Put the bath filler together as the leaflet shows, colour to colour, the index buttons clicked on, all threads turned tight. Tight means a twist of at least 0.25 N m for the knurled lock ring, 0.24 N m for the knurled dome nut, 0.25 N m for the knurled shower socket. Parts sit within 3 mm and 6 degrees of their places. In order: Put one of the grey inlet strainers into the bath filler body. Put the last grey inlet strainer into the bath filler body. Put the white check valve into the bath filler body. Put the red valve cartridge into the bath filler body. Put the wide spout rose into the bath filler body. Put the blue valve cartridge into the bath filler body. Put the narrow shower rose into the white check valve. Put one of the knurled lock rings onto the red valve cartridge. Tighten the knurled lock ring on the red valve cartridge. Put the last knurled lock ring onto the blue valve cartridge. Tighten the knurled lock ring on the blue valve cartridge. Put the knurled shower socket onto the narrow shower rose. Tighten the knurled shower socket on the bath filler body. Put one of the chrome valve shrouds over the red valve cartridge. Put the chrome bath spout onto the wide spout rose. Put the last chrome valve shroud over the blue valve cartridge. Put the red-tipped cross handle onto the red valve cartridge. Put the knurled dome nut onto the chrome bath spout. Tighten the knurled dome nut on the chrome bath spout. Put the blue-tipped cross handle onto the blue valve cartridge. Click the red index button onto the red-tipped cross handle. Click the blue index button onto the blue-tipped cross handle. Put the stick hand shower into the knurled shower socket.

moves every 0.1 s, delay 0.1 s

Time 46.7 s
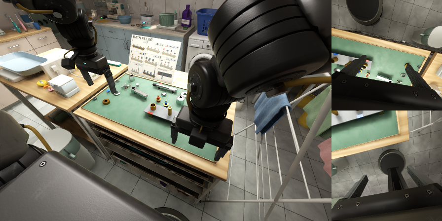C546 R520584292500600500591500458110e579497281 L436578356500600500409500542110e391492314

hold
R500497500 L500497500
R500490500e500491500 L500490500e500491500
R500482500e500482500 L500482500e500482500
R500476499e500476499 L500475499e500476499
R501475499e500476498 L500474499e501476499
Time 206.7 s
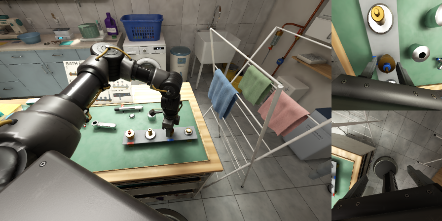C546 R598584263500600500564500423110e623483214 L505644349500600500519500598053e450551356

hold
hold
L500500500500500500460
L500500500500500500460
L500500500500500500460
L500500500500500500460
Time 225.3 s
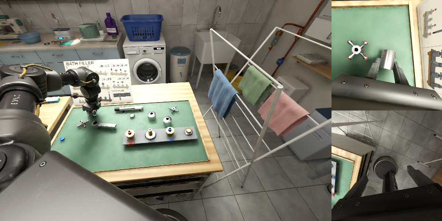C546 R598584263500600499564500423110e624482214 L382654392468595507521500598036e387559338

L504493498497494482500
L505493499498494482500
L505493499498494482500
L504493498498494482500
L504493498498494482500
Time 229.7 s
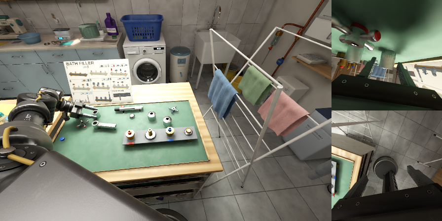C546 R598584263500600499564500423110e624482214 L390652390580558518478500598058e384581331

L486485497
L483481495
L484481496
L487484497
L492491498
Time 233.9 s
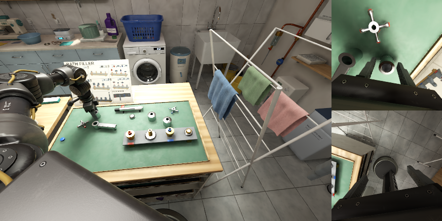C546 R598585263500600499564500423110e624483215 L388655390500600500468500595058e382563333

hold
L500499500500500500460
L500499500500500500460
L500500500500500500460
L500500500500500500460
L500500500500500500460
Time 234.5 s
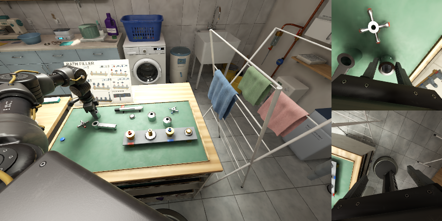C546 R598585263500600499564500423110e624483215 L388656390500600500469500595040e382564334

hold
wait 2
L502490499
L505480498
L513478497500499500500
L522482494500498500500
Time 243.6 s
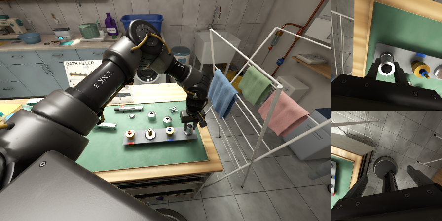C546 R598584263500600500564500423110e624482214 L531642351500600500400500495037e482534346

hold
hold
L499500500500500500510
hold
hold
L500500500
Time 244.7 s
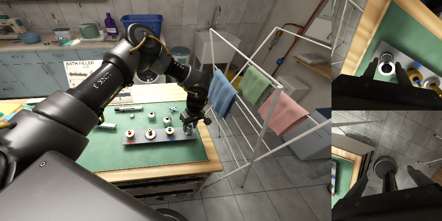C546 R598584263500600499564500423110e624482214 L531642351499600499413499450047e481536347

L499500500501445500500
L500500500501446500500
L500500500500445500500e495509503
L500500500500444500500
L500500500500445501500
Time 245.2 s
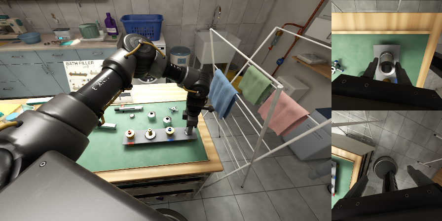C546 R598584263500600499564500423110e624482214 L531642351500600499497499400047e477543349

L500500499500445501500
L500500500500444500500
L500500500501445500500e497504502
L500500500501445500500e499500501
L500500499500445500500e501497499
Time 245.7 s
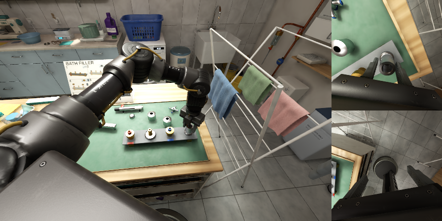C546 R598584263500600499564500423110e624482214 L531642351500600500583500444047e475549350

L500500500500445500500
L500500500500445501500e501500500
L500500500500445501500e500499501
L500500500500445500500e500497500
L500500500500444500500
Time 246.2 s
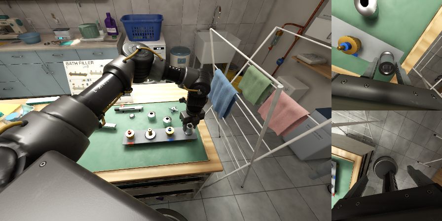C546 R598583263500600499564500423110e624482214 L531641351500600499591501541047e476548350

L500499500500444500500e500497500
L500500500500445501500
L500500500500445501500e501498500
L499501499500445500500e499499500
L500499500501445500500e500496500
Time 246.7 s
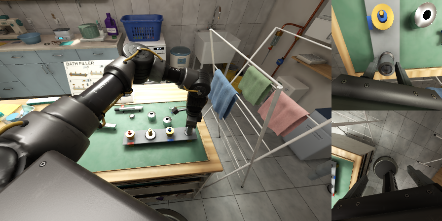C546 R598584263500600499564500423110e624482214 L531642351500600499512501599047e476549350

L500499500500444500500e501498499
L500500500500444500500e500499500
L499500500500445501500
L500499500500457500500
L500501500500478500500
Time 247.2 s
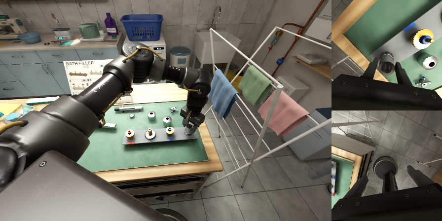C546 R598584263500600500564500423110e623482214 L531642351499600499423500564047e475548350

hold
hold
L500499499500501500460
L500499499500501500460
L500500500500500500460
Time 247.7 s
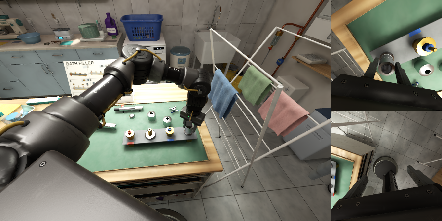C546 R598584263500600499564500423110e624482214 L531642351500600500417500555038e475550350

L500500500500500500490
L500500500500513500490
L500500500500535500490e501490500
L500500500500550500500
L500500500500555500500
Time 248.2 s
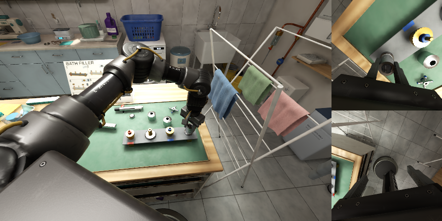C546 R598584263500600499564500423110e624482214 L531642351499600500439500579036e476548350

L500500500499557500500e505486497
L500500500499558500500
L500500500499557500500
L500500499499556500500e505485496
L500500499499557500500
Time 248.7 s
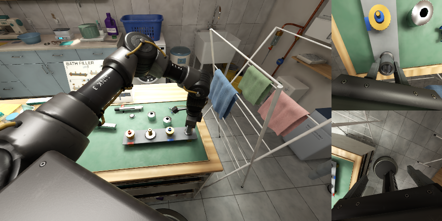C546 R598584263500600499564500423110e624482214 L531642352499600500538500593036e478542349

L500500499499557500500
L500500499499557500500e503496498
L500500499499557500500e498501501
L500500499499557500500
L499500499499558500500e501502500
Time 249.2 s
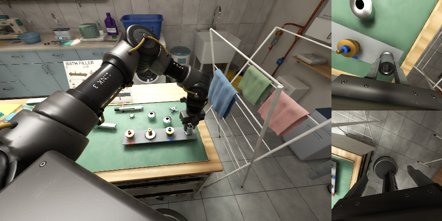C546 R598584263500600499564500423110e624482214 L531642351500600500599500515036e480537347

L499500499499557500500e499503501
L499500499499557501500e501502500
L499500499499556501500e501502500
L499500499499557501500
L499500499499557501500e501502500
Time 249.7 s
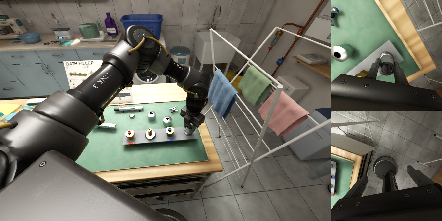C546 R598584263500600499564500423110e624482214 L531642351500600500562500422036e480537347

L499500499499557501500
L499500499500556500500e500500500
L499500500500556500500e499503501
L499500500500556500500
L499500500500557500500e500501500
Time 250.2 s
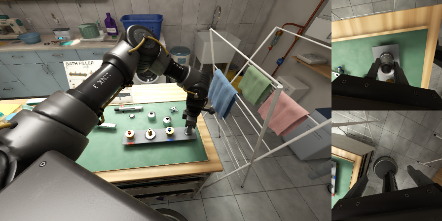C546 R598584263500600499564500423110e623482214 L531642351500600500463500407036e480537347

L499500500500557500500e499503501
L499500500500557500500e500500500
L499500500500556500500
L499500500500556500500
L499500500500544500500
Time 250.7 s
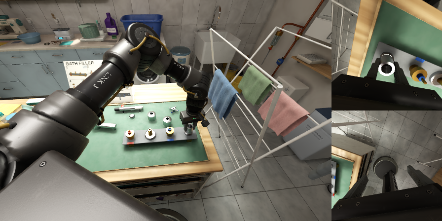C546 R598584263500600499564500423110e624482214 L531642351500600500401500485036e481536346

L499500500500522500500
hold
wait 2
L499500500500500500511
hold
hold
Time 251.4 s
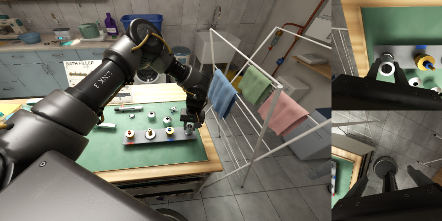C546 R598584263500600499564500423110e623482214 L531642351500600500401500515036e482534345

hold
hold
hold
L501500500500487500500
L501500500500465500500
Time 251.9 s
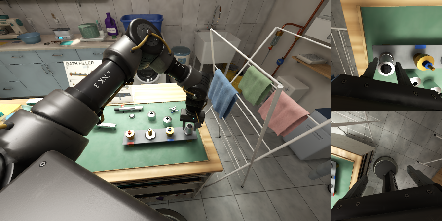C546 R598584263500600499564500423110e624482214 L531642351500600500401500515047e482534345

L500500500500450500500
L499500501500444500500
L499500500500443501500
L500500500500443501500
L500500499500444500500
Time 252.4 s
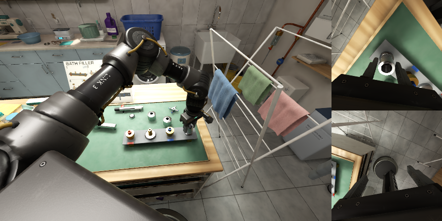C546 R598584263500600499564500423110e624482214 L531642351500600499424499436047e479540348

L500500500501443500500
L500500500501443500500
L500500500500443500500
L500500500500443500500
L500500500500443501500e501503500
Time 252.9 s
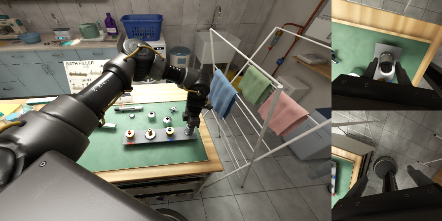C546 R598584263500600499564500423110e624482214 L531642351500600500517500401047e476547350

L500500500500443501500e500499501
L500499500501444500500e501496499
L499501499500444500500
L500499500500444500500e500498500
L499500500500443500500
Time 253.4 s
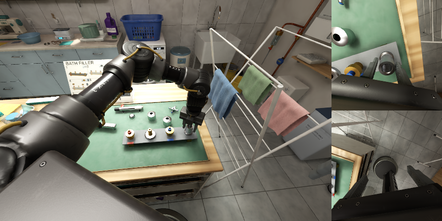C546 R598583263500600499564500423110e623482214 L531642351500600500594500465047e475548350

L500500500500443501500e501499500
L500501500500443501500e501502500
L501499500501443500500e501498499
Re500500500 L500500499500444500500e500500500
L500499500500444500500e500499500
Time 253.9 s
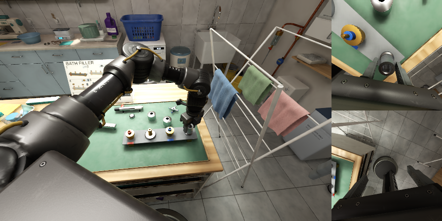C546 R598583263500600499564500423110e623482213 L531642351500600500577500564047e475548350

L500500501500443500500e500499500
L499501500500443501500e501499500
L500500500500443501500e500499501
L500499500500443500500e500501499
L500501499500443500500
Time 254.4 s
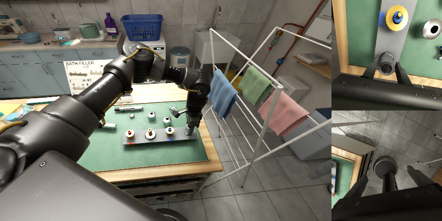C546 R598584263500600500564500423110e624482214 L531642351500600499484500599047e476548350

L500500500500444500500e498505501
L499500500500456500500e500497500
Re500500500 L500499500500478500500
hold
hold
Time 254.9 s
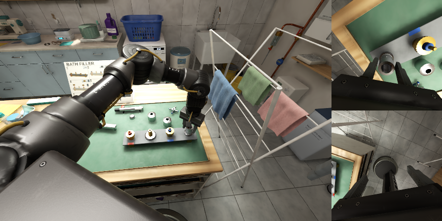C546 R598585263500600499564500423110e624483214 L531643351500600499417500556047e475550350

L500498500500500500460
L499500500500500500460
L499500500500500500460
L500500500500500500461
hold
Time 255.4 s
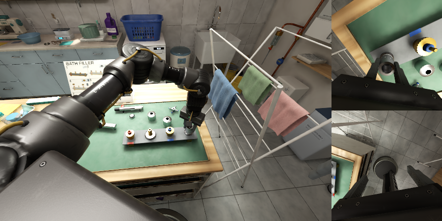C546 R598584263500600500564500423110e624482214 L531642351500600499417500555037e475549350

hold
L500500500500513500500
L500500500500535500500e504490498
L500500500500551500500
L500500500500556500500
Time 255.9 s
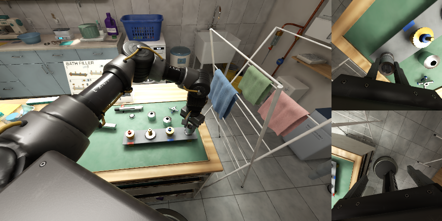C546 R598584263500600499564500423110e624482214 L531642351500600499439500579037e476548350

L500500500500557500500e505487497
L500500500500557500500
L500500500500557499500e505484496
L500500500500557499500
L500500499499557500500
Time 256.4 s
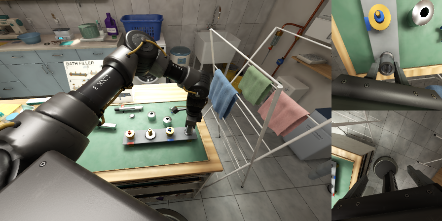C546 R598584263500600499564500423110e624482214 L531642352500600500538500593037e479541348

L500500499499556500500e502493498
L500500499499557500500e502499499
L500500499499557500500e500500500
L500500499499557500500e500500500
L499500499499557500500e499503501
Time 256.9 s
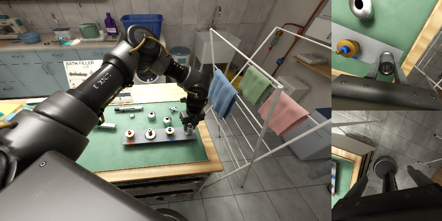C546 R598584263500600499564500423110e624482214 L531642351500600500599500514037e480537347

L499500499499557500500e499503501
L499500499499556500500e498501501
L499500499500557500500e500500500
L499500499500557500500e500501500
L499500499500557500500e501502500
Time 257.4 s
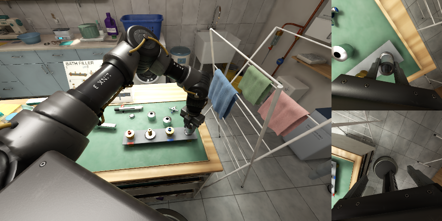C546 R598584263500600499564500423110e623482214 L531642351500600500562500422037e480538347

L499500499499557500500e500500500
L499500499499557500500e501502500
L499500499499557500500
L499500500499556500500e500500500
L499500500499557500500e498501501
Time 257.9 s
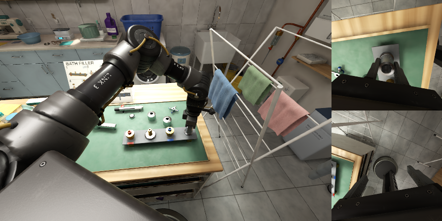C546 R598584263500600499564500423110e624482214 L531642351500600500464500407037e480537347

L499500500499557500500e498501501
L499500500499557500500
L499500500499556500500
L499500500499557500500
L499500500500544500500
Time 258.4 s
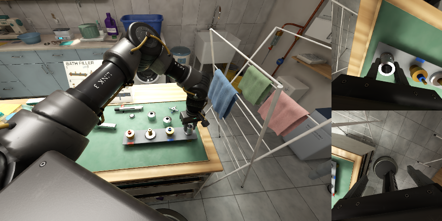C546 R598584263500600499564500423110e624482214 L531642351500600500401500485037e481535346

L499500500500522500500
L499500500500506500500
hold
hold
L499500500500500500510
hold
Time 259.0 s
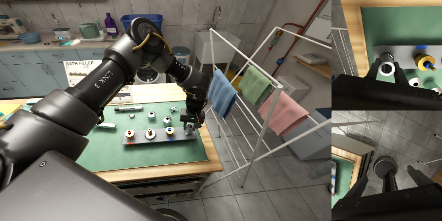C546 R598584263500600499564500423110e623482214 L531642351500600500401500515037e483533345

hold
hold
L501500500500488500500
L501500500500467500500
L500500500500452501500
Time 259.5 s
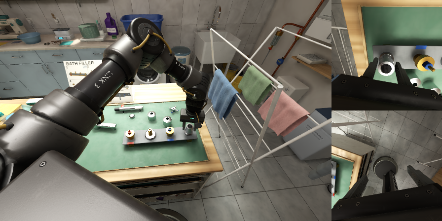C546 R598584263500600499564500423110e624482214 L531642351500600500400500509047e483533345

L499500500500448501500
L500500500500447500500
L500500500500447500500
L500500500501447500500
L500500500501447500500
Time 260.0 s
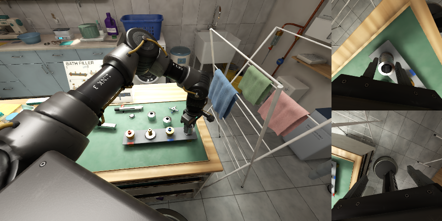C546 R598584263500600499564500423110e624482214 L531642351500600499433499426047e479540348

L500500500500447500500
L500500500500447500500
L499500500500447501500
L499500500500447501500e497509502
L500500500500458500500
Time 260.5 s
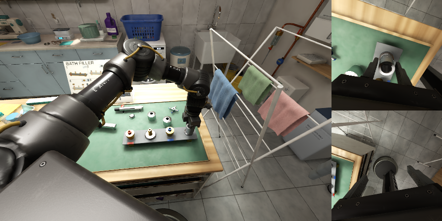C546 R598584263500600499564500423110e624482214 L531642351500600499524499403047e476547350

L501500500500479500500
L500500500
hold
L500500499500501500460
L500500500500500500460
L500500500501500500460
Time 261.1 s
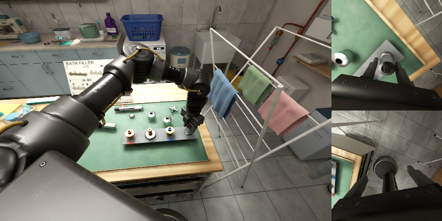C546 R598583263500600499564500423110e623482214 L531642351500600499558500419047e476549350

L500500500500500500460
L499500500500500500490
L499500500500500500490
L499500500500512500490
L500500500500533500500
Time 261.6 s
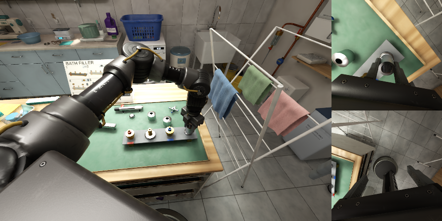C546 R598583263500600499564500423110e623482214 L531642351500600499557500418037e475549350

L500500500500549500500
L500500500500553500500
L500500500500554500500
L500500500499554500500
L500500500499549500500
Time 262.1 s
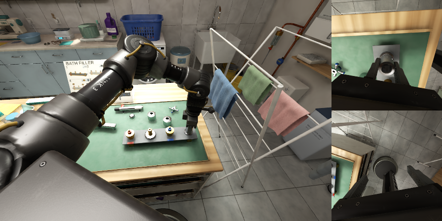C546 R598583263500600499564500423110e623482214 L531642352499600500472500404037e478544349

L500500500499543500500e506487496
L499500499499533500500
L499500499499525500500
L500499499499517500500
L500499499
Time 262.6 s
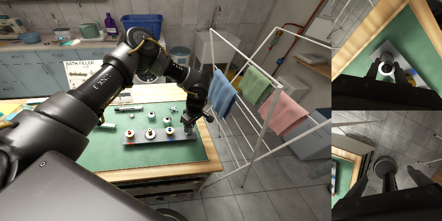C546 R598584263500600499564500423110e623482214 L531643352500600500421500438038e479539347

hold
hold
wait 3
L500498498
hold
hold
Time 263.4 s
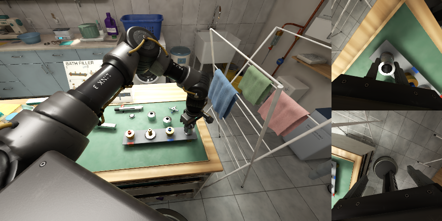C546 R598584263500600499564500423110e624482214 L531643351500600500419500441037e480538347

hold
L500498498500506500500
L500498498500511500500
L499498499500514501500
L499499499500513500500
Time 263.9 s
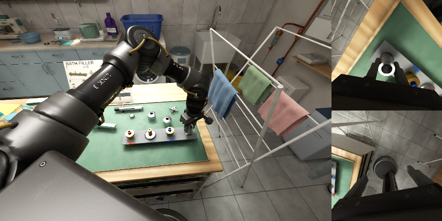C546 R598584263500600499564500423110e623482214 L531643351500600500414500449037e480538347

L499499500499508500500
hold
hold
hold
L499499500500507501500
L499499500500512500500
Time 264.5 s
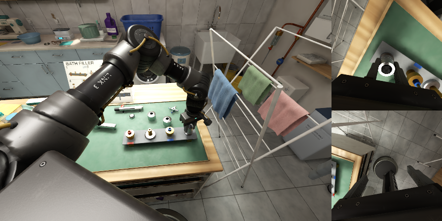C546 R598584263500600499564500423110e623482214 L531643351500600500410500457036e480537347

L499499500500511500500
hold
hold
L499499500500503500510
hold
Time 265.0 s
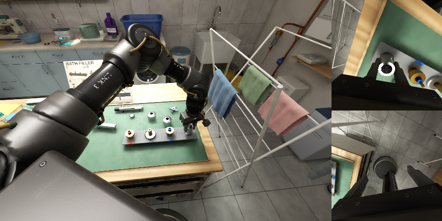C546 R598584263500600499564500423110e623482214 L531643351500600500406500466036e481536346

hold
hold
L500498500
L500487500
L500475500
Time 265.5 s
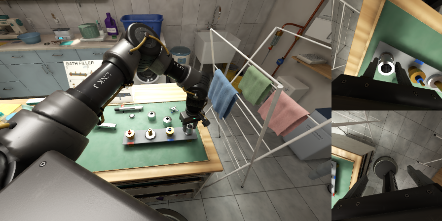C546 R598584263500600499564500423110e624482214 L531642351500600500405500468047e481536346

L497470501
L493473503500499500527
L487480508499498500500
L479488514499497501500
L468494520500495501500
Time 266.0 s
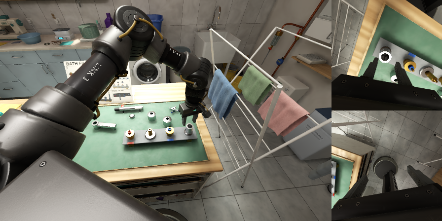C546 R598584263500600500564500423110e624482214 L528629353500600500406500467051e475527347

L460497526500493500500
L455500528500492500500
L453503529500492500500e457508511
L454509528500492500500e459513510
L454516529500492500500
